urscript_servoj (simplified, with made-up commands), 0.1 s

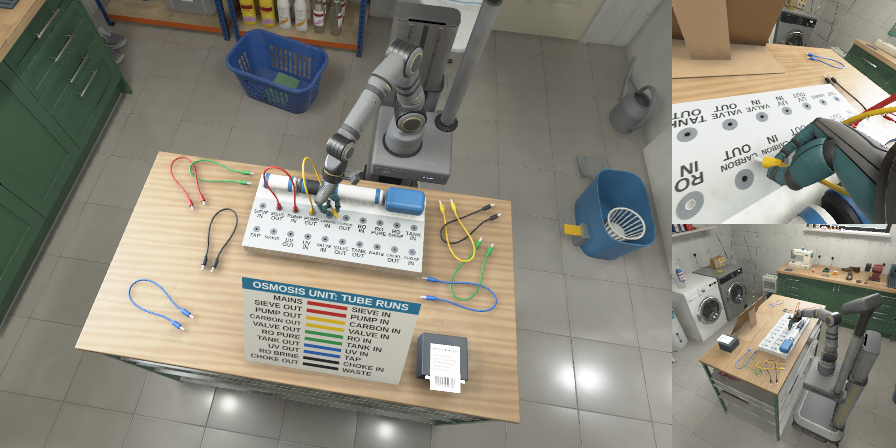R joints 79 10 49 109 0 35 31, 460 -198 67, 16 41 -90, 58 -78 -25, 3, tips 13 27 104, 13 48 105, 5 37 60. Torso joints 466. Base. Camera 1065 -116 1191, -45 -5 -89, -16 99 2
servoj([1.3754, 0.1757, 0.8556, 1.9044, -0.0033, 0.6189, 0.5414])
rq_move(246)
set_thumb([0.013, 0.027, 0.104])
set_index([0.013, 0.048, 0.105])
set_middle([0.005, 0.037, 0.060])
set_torso([0.466])
set_base([0.000, 0.000, 0.0000])

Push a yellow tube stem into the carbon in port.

rq_move(255)
set_thumb([0.015, 0.049, 0.096])
set_index([0.017, 0.027, 0.095])
set_middle([0.005, 0.037, 0.058])
